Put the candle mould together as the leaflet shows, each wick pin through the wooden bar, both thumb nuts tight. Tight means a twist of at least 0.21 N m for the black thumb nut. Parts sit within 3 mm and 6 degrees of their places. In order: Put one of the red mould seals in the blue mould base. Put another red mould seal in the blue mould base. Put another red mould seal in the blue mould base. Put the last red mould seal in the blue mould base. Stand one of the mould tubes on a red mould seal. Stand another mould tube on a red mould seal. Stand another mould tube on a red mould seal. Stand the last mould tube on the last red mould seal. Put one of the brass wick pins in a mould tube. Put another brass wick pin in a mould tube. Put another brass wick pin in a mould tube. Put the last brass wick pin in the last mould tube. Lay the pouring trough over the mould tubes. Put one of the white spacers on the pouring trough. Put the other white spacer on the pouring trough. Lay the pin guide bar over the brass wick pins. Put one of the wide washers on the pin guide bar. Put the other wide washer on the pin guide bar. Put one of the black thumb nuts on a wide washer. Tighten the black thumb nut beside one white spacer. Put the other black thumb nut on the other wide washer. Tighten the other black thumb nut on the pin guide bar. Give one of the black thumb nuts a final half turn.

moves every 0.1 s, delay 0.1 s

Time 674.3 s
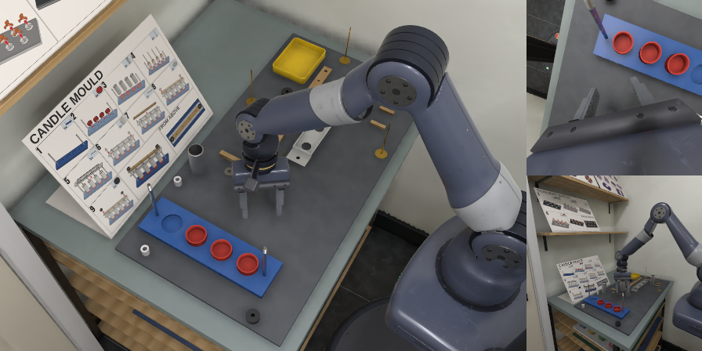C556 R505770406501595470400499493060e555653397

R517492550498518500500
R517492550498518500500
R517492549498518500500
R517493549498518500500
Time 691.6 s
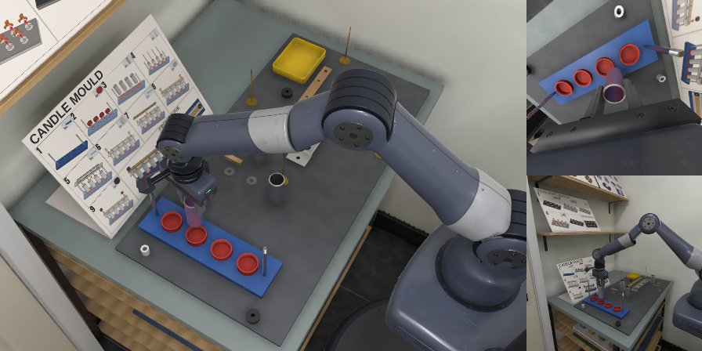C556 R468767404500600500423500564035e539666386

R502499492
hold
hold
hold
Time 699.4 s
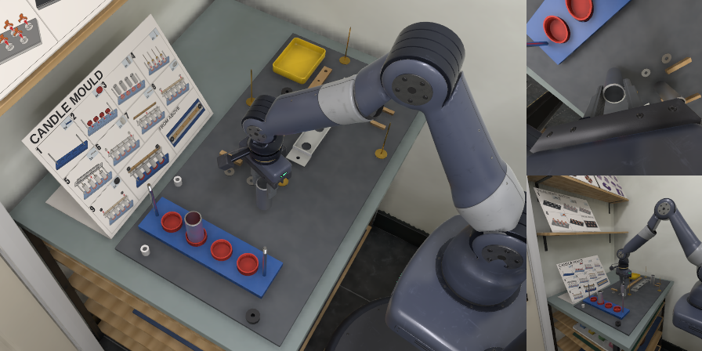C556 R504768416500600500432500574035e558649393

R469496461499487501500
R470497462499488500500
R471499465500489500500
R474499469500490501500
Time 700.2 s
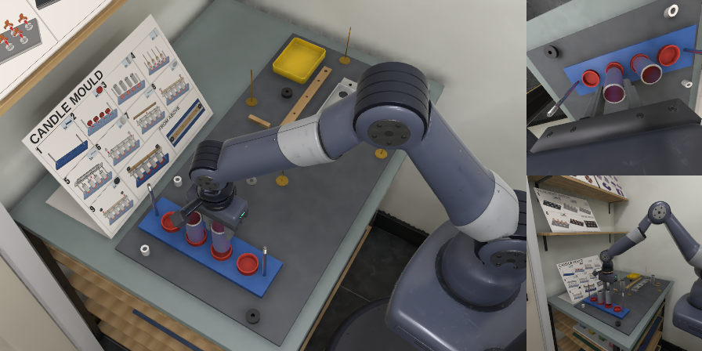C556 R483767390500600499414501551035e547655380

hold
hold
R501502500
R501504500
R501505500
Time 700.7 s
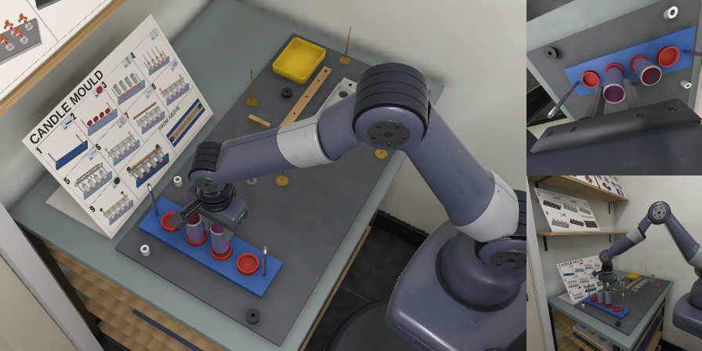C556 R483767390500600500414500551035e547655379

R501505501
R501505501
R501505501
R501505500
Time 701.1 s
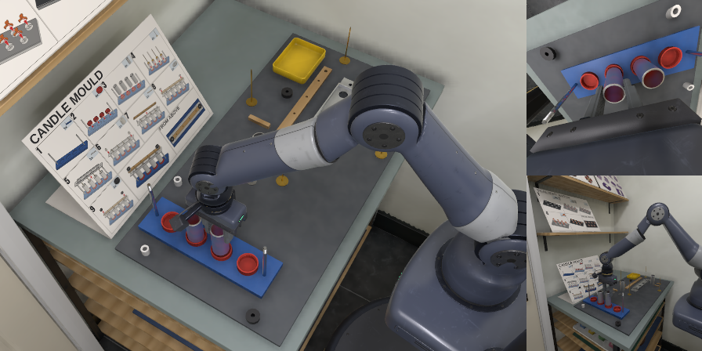C556 R483770390500600500414500551035e546657380

R501505500
R502504500
R502504500
R501505500
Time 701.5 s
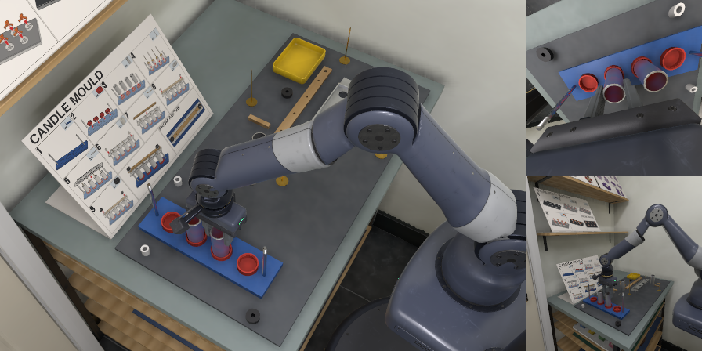C556 R483772390500600500414500551035e545658380

hold
R501499500
hold
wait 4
R501499501500500500510
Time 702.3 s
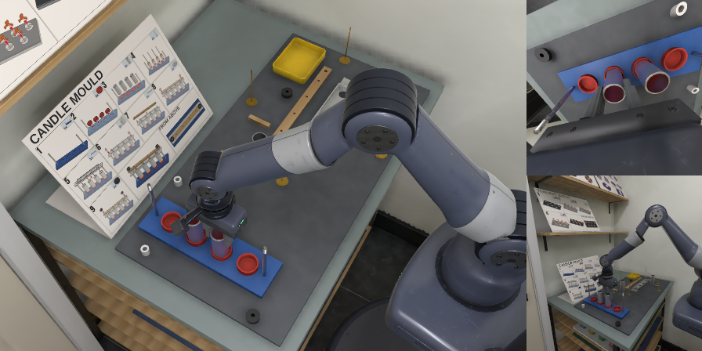C556 R483773390500600500414500551035e544658380

hold
hold
hold
R502495500
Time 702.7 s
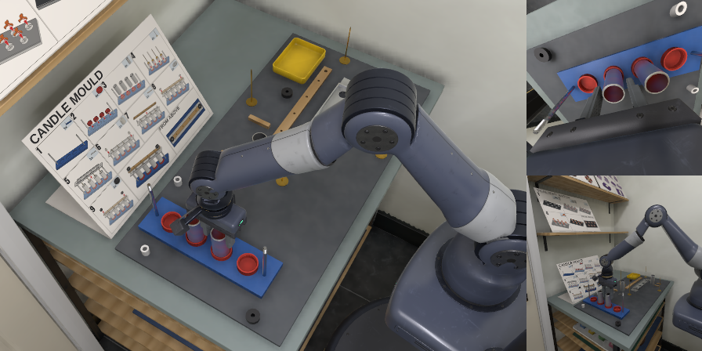C556 R483773391500600500414500551045e544659380

R502490500
R502481502500499501500
R503476507
R508482521500497500500
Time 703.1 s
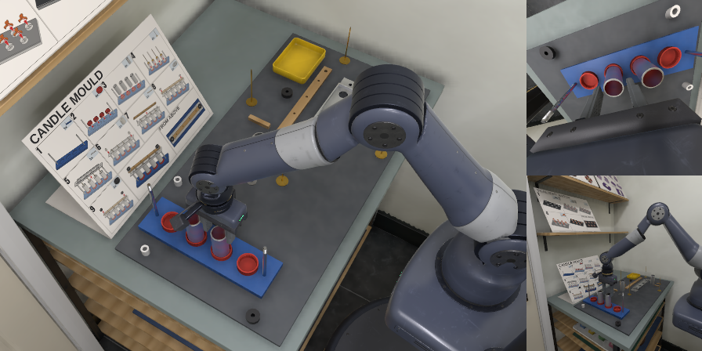C556 R483768391499600500414499550045e546656380

R512492535500494500507
R515499543500492500500
R517501547500492500500
R517502548500492500500
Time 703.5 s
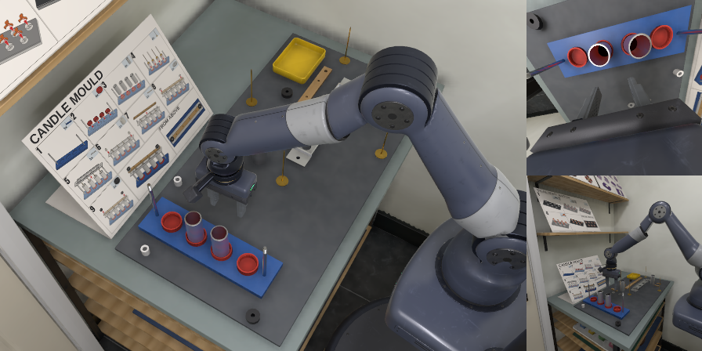C556 R488765406499600500409500542052e550654386

R517502550500492500500
R517502549500492500500
R518503549500492500500
R517503548500492500500
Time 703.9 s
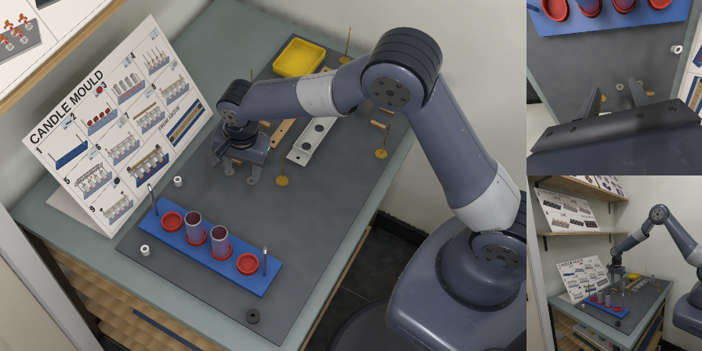C556 R495766427499600499405500531052e553655396

R517502547501492500500
R516502545501492500500
R514502539500493500500
R510501529500495500500
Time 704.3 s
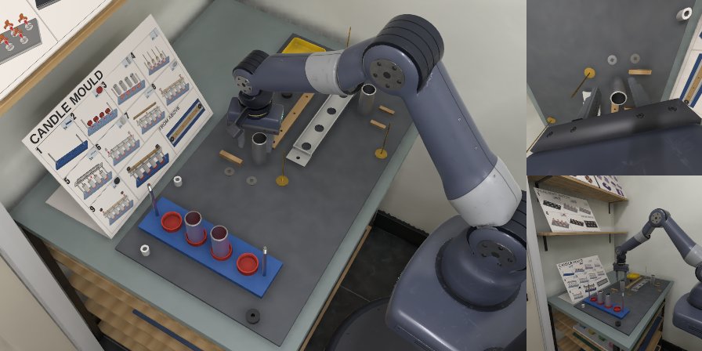C556 R501767447499600499402499519052e555658407

R507500517501497500500
R504499507
hold
hold
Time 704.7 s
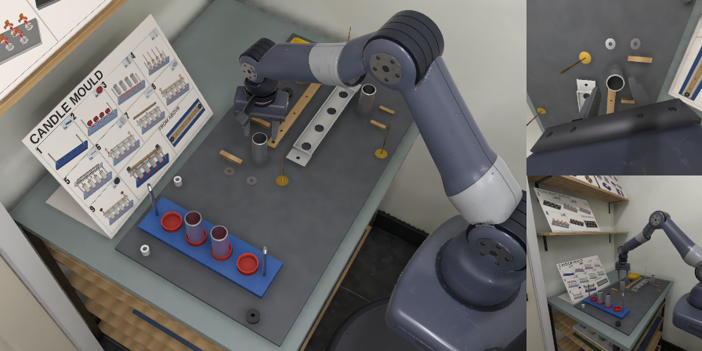C556 R503768454499600500401499515052e556660411

hold
hold
hold
R500499499
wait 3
R500506500
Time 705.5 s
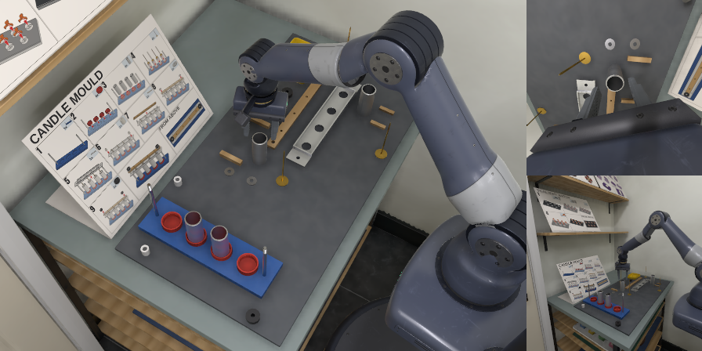C556 R503768454499600500401499515052e556660411

R500513500
R500516500
R501515500
R501513500500500500500
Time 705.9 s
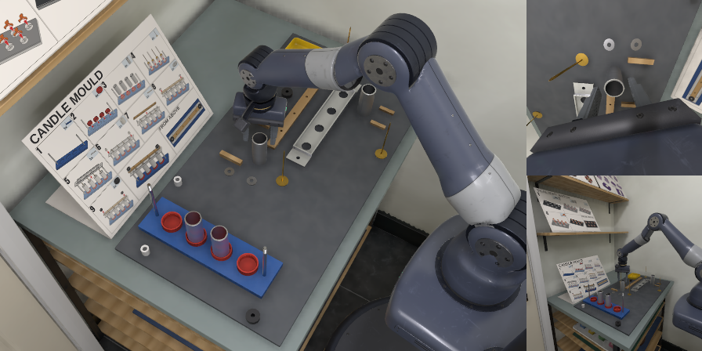C556 R502773454499600500401499516052e555662412

R501511500
R501506500
hold
hold
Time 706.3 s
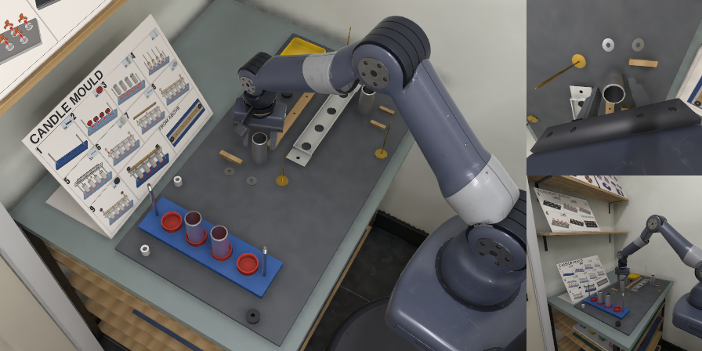C556 R503777454500600500401500516052e553665414

R501499499500500500479
hold
hold
hold
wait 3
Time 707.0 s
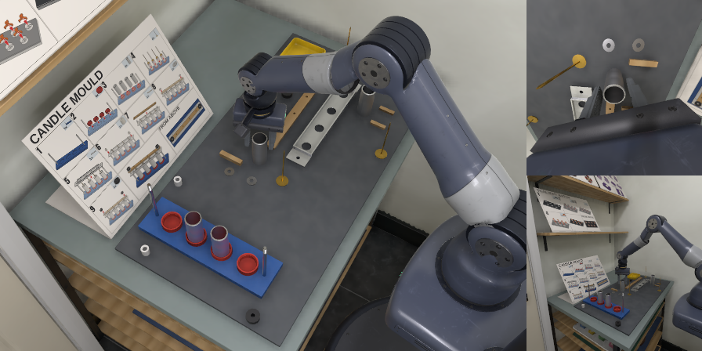C556 R503777454500600500401500516041e553665413

hold
hold
R501499500500500500494
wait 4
R501495500
R500490499
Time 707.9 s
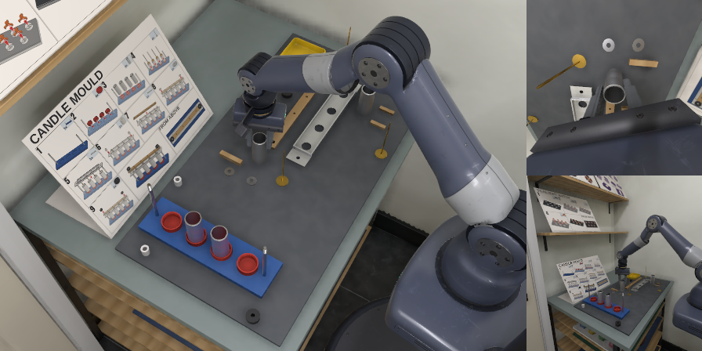C556 R503777454500600500401500516035e553665414

R498483496500499500500
R493479492500498500500
R483482482500496500500
R473490473500493500500
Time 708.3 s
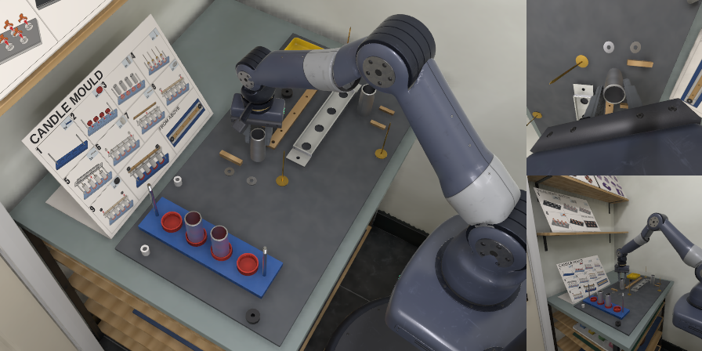C556 R501771452500600500401500514035e554662411

R467494467500492500500
R465495465500491500500
R465496464500491501500
R465497465500491501500
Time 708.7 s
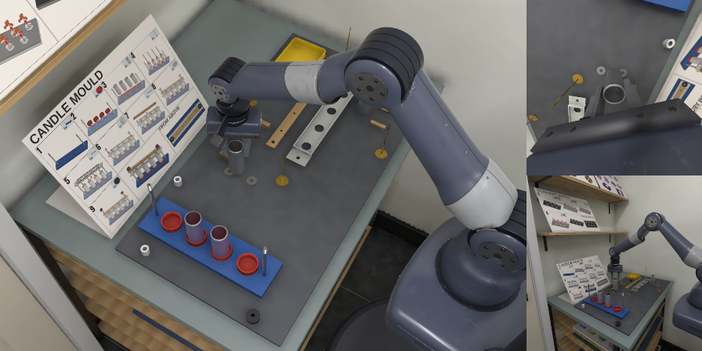C556 R488768439500600500400500503035e548663404

R466497466499491500500
R466497465499491500500
R466498465500492501500
R466499466500492501500
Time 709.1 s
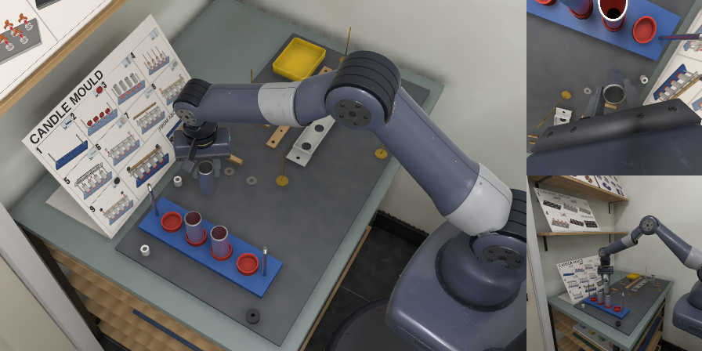C556 R472767424500600499401500489035e540668397

R469499468500492500500
R473499472500493500500
R480499480500495501500
R488499488500497501500
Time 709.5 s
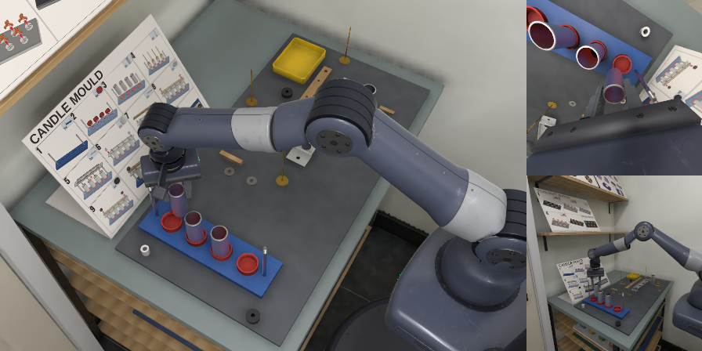C556 R458767410500600500403500478035e533676390

R496499494
hold
hold
R501498501
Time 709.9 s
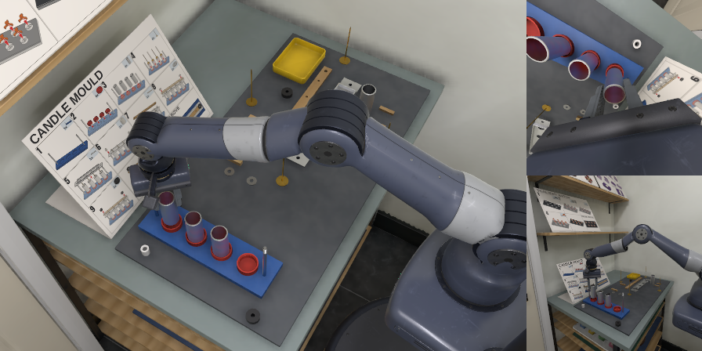C556 R455767407500600500403500475035e531678388

R501499501
R501501501
R501503501
R501505501
R501505501
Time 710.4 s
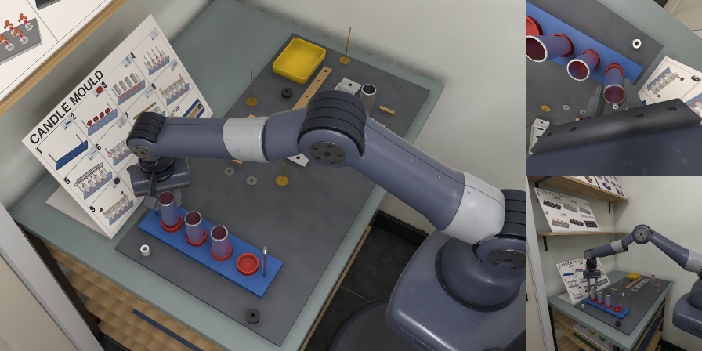C556 R454768407500600500403500475035e531679388

R501505500
R501504500
R501504500
R501505501
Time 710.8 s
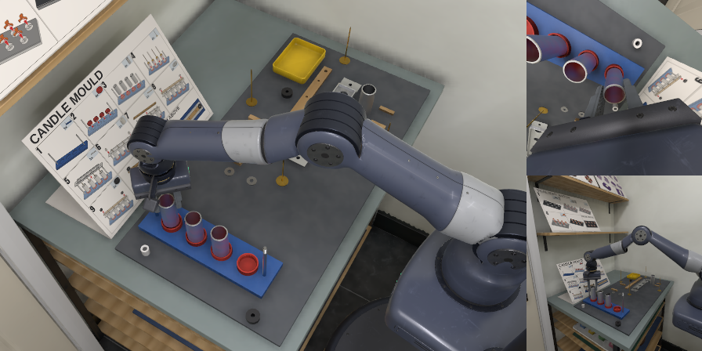C556 R454771407500600500403500475035e530680388

R502505501
R502504500
R501504500
hold
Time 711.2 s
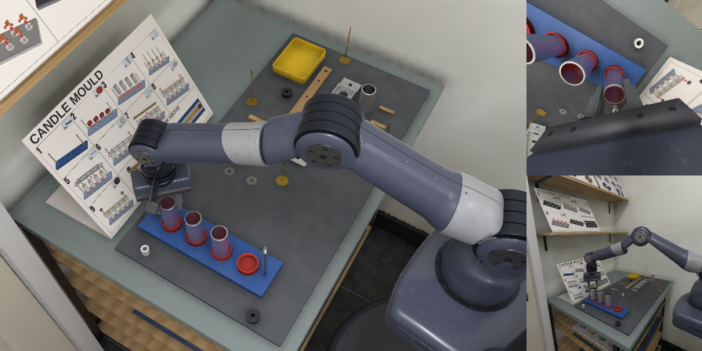C556 R454773407500600500403500475035e530681388

hold
R502500500500499500510
hold
R501500500
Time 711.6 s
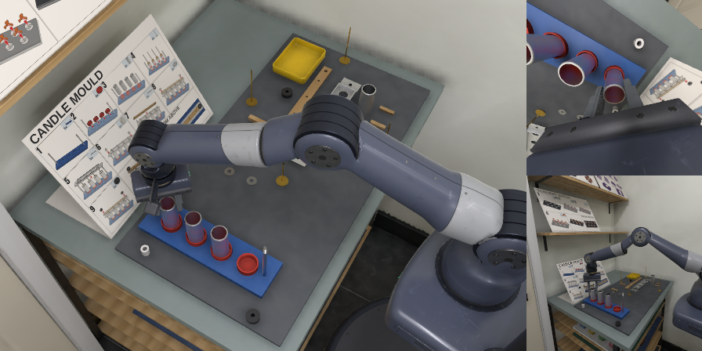C556 R454774407500600500403500475040e529682389

hold
hold
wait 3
R502499501
hold
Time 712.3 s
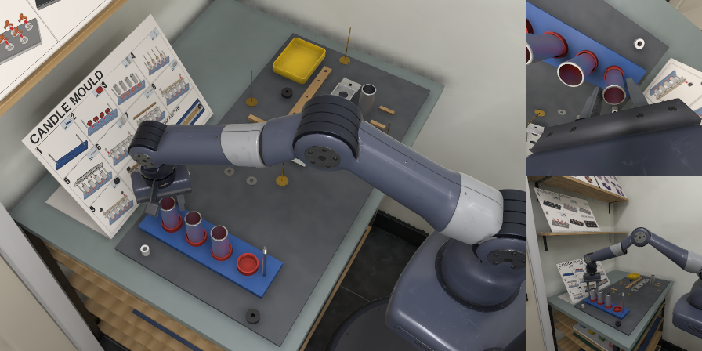C556 R454774407500600500403500474045e529682388

hold
R501498500
R501494500
R502488501
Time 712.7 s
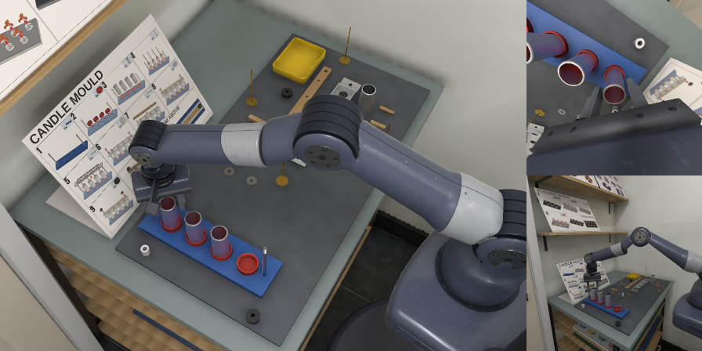C556 R454774408500600500403500474045e529682389

R504480502500501501500
R509474506500502501507
R521479515500503500500
R534487524499505500500
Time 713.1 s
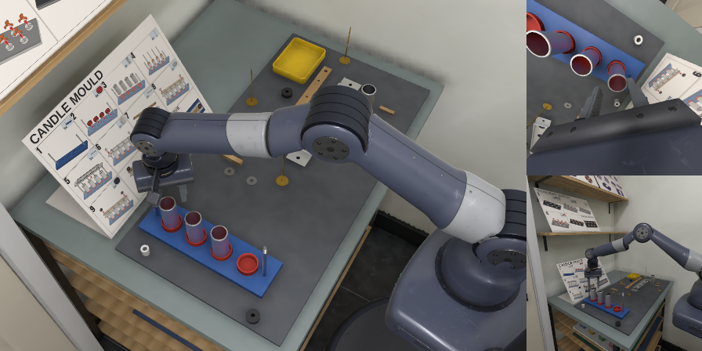C556 R457765409499600500403499476051e532677389

R541493530499507500500
R544494532500508500500
R545495532500507499500
R545494532500507499500
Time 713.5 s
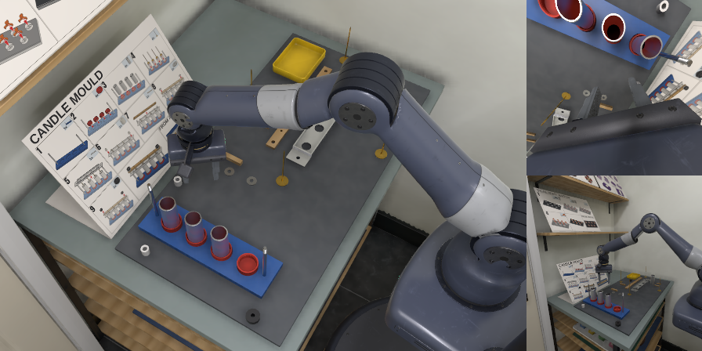C556 R474763422499600499401499486052e542665394

R545495532500507500500
R545495532501507500500
R545496532500508500500
R545497532500508500500
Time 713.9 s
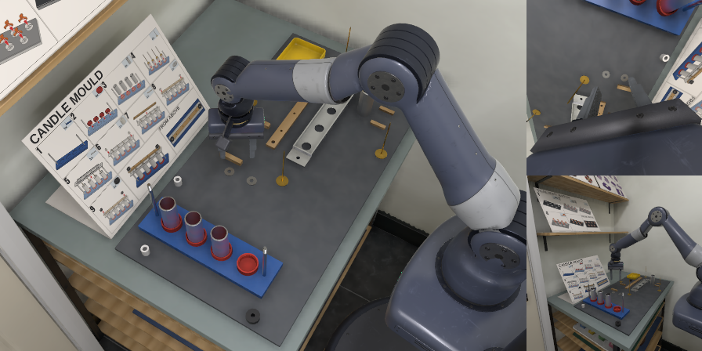C556 R493761436499600500400499497052e553657400

R545499533500507499500
R545499533500507499500
R544500532501507500500
R545501532501507500500
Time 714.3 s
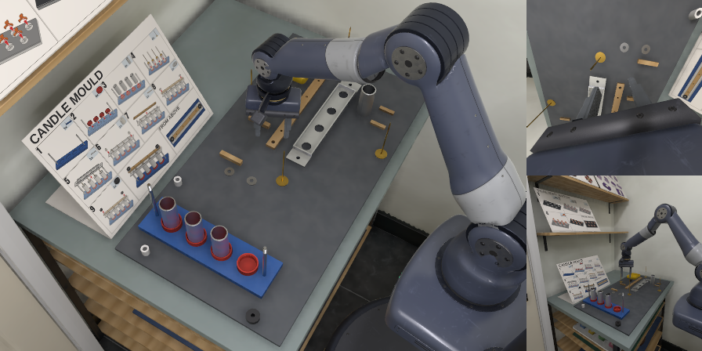C556 R512761450499600499400499508052e563652406

R545502532500507500500
R545504532500508499500
R544505531500508499500
R544505531500507500500
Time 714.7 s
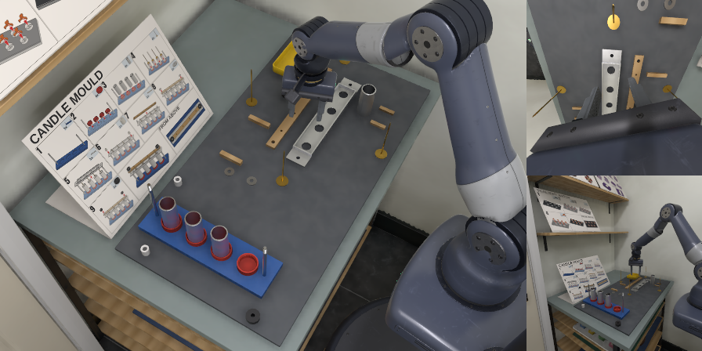C556 R531762464499600500402499519052e571651413

R544506532500507500500
R545506532501507500500
R544506532501507499500
R543506531500507499500
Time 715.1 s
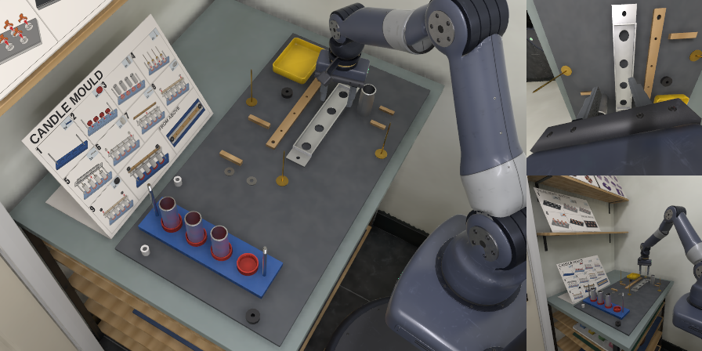C556 R550765478499600500405499530052e580652421

R541507529500507500500
R538505526501507500500
R528503519501505500500
R517502512
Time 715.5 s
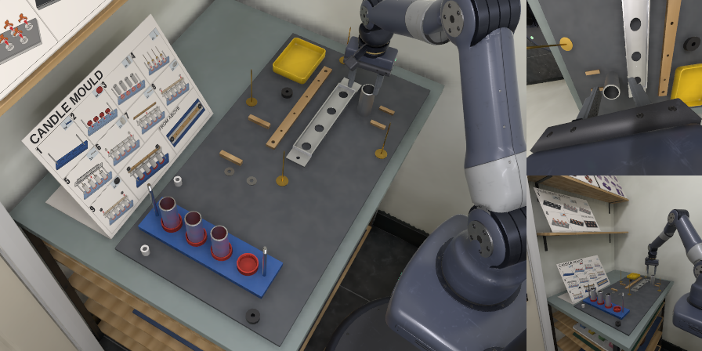C556 R566768491499600500408499539052e587656428

R508501505500501499500
hold
hold
hold
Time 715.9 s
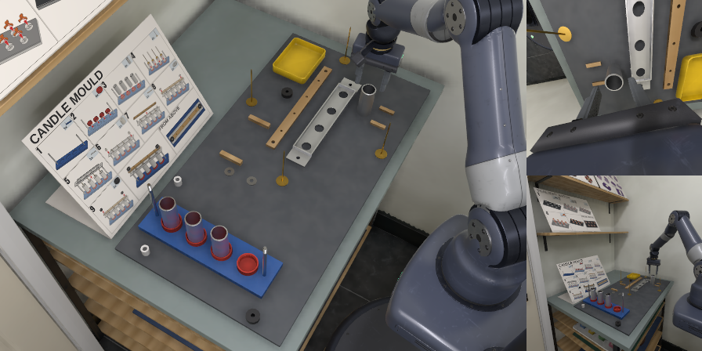C556 R569768493500600500409500541052e589657431

hold
hold
R499500498
hold
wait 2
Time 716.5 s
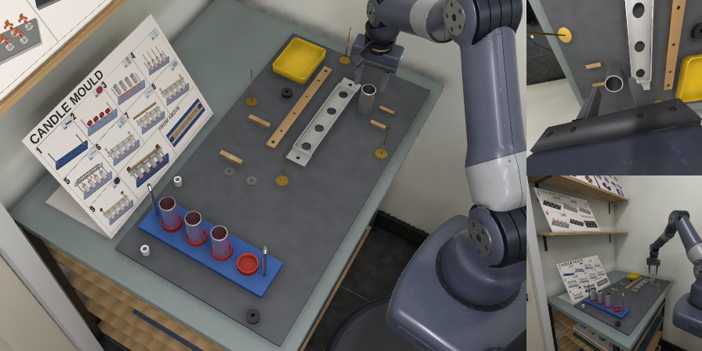C556 R569768492500600500409500541052e589657430

R501506499
R501512499
R501515499
R501515499
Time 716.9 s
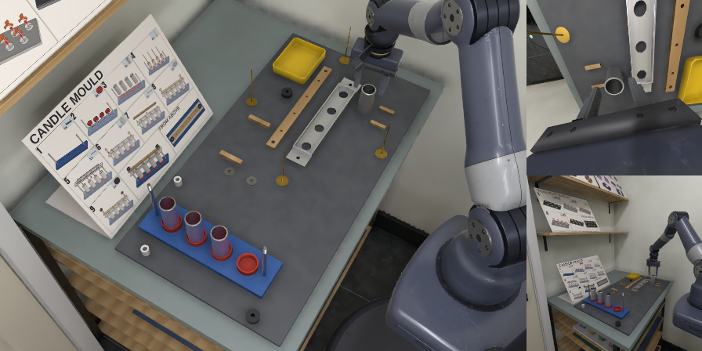C556 R569772493500600500409500541052e588658432

R501514499
R500511499
R500506499
hold
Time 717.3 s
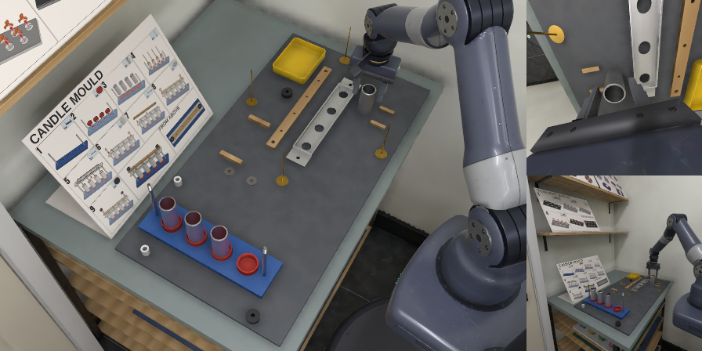C556 R569777492500600500409500541052e588661434

hold
R501499499500500501479
hold
hold
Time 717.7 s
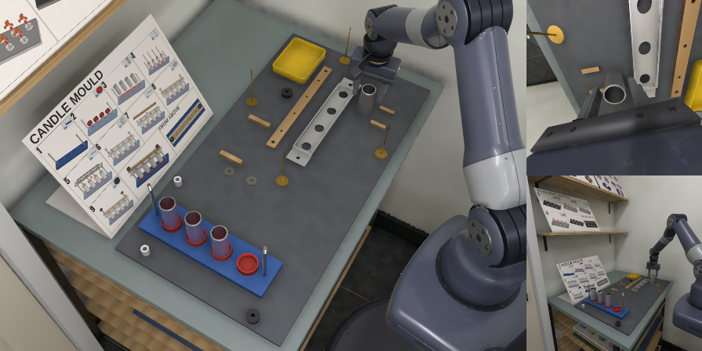C556 R569777492499600500409499541047e588661434

R500499500
hold
hold
R500499499500500500495
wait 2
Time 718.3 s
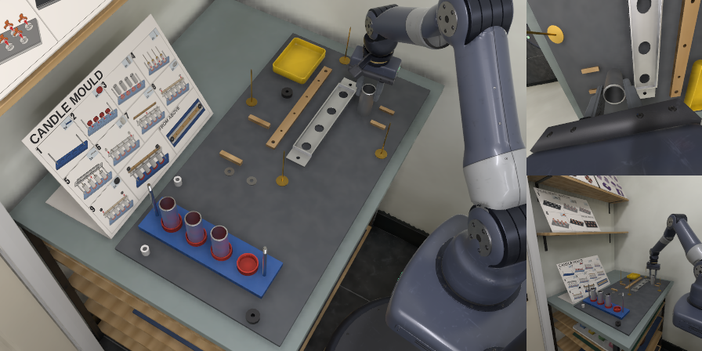C556 R569777492499600500409499541034e588661434

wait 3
R501495499
R500489498
R497482494500498500500
R492478486500496500500
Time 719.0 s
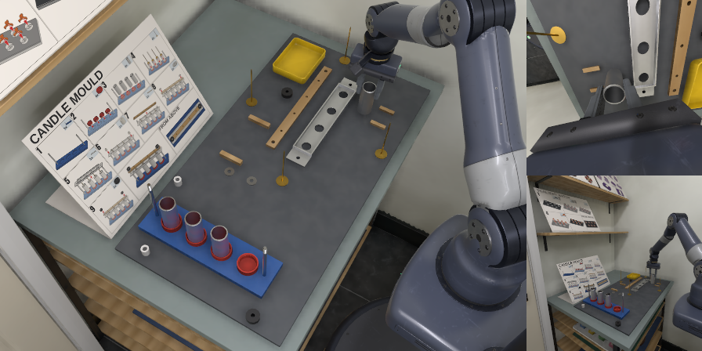C556 R569775492499600500409499540034e588660433

R483484473500492500500
R476493462500488500500
R471497456500486500500
R471498455500486500500
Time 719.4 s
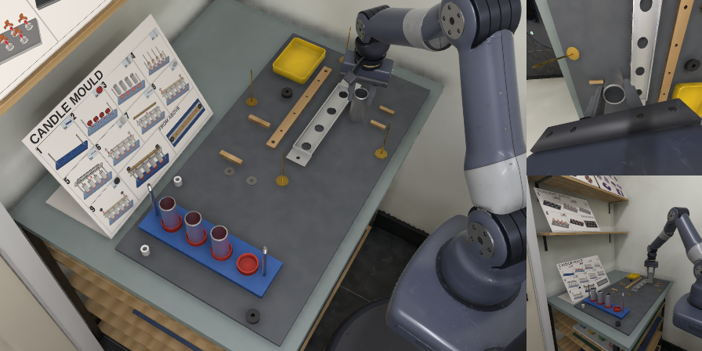C556 R561769479499600500404499527034e586654425

R471499455500487500500
R471498455500487500500
R471498455499486500500
R472498456499486500500
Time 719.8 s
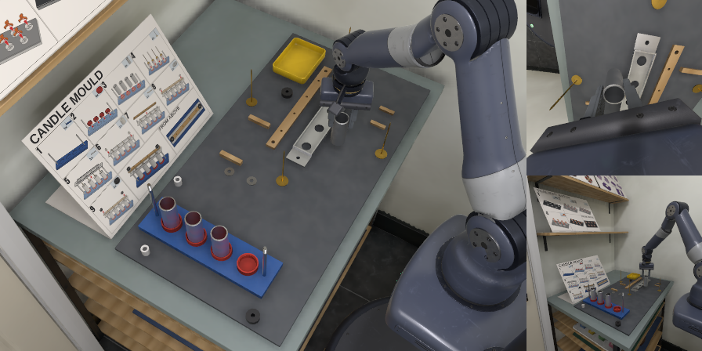C556 R548769460500600500400500507034e580648415

R472498455500486501500
R471498454500486501500
R471499455499486500500
R471498455499486500500
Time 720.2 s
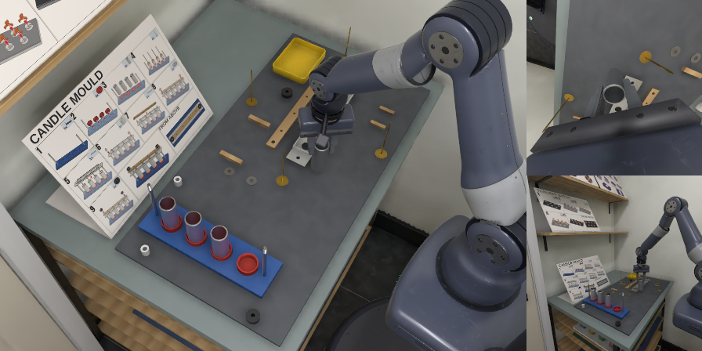C556 R536768440500600500401500486034e574645405

R472498455499486500500
R472498456500487501500
R471499456500487501500
R471499455499486500500
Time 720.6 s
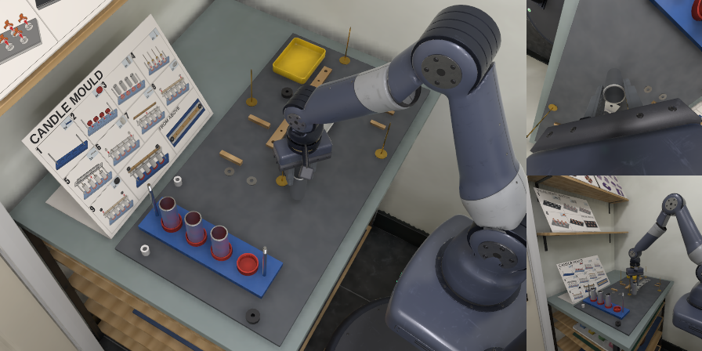C556 R523768421500600500406500466034e569644395

R472498455499486500500
R472498455499486500500
R471498456499486501500
R472499457500486501500
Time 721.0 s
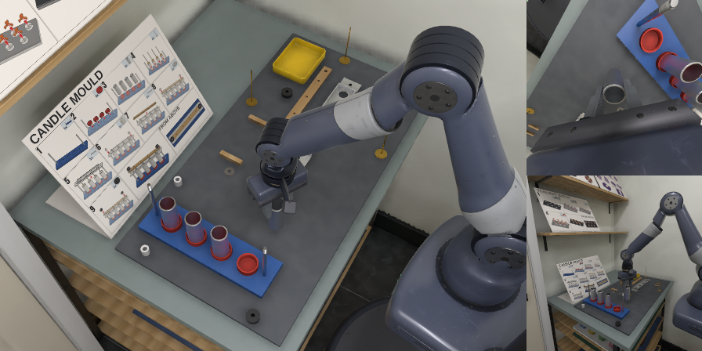C556 R511768402500600500415500447034e563645386

R473499459500487500500
R476499463499489500500
R483498473499492501500
R490498483500495501500
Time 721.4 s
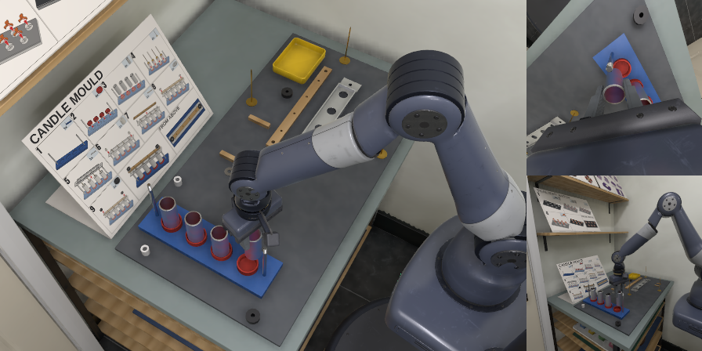C556 R499767385500600500426500432034e557647377

R496499493
R500500498499499500500
R501499501
hold
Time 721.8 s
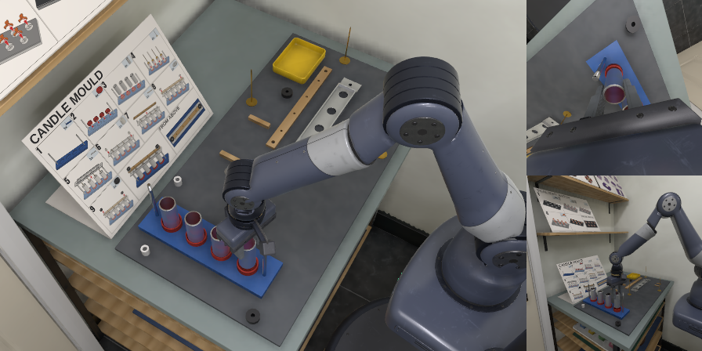C556 R498767382500600499429499430034e555648375

hold
hold
R502499501
R502499502
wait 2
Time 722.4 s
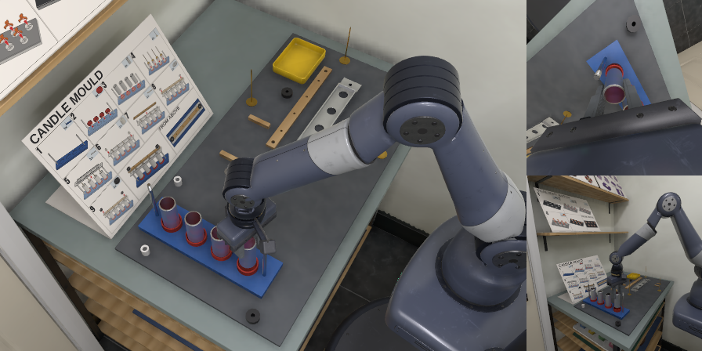C556 R498767382500600499429499430034e555648375

hold
R501500500
R501503500
R501505501
R501505501
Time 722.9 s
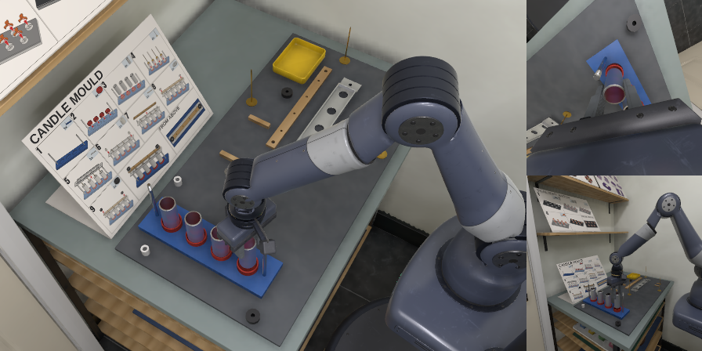C556 R498768382500600499429499430034e555648375

R502505501
R502505500
R501505500
R501505500
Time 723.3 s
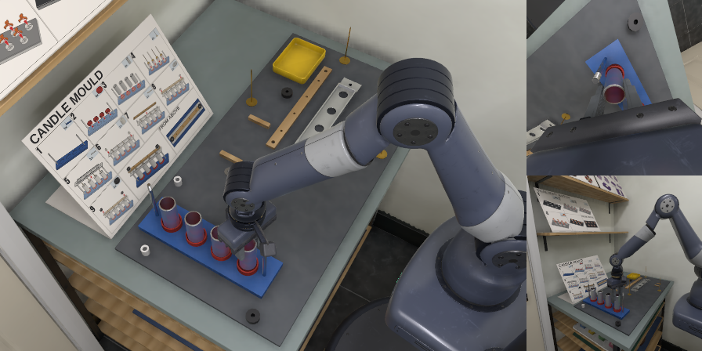C556 R498771382500600499429499430034e554649376

R501505500
R501505500
R501505501
R502504501
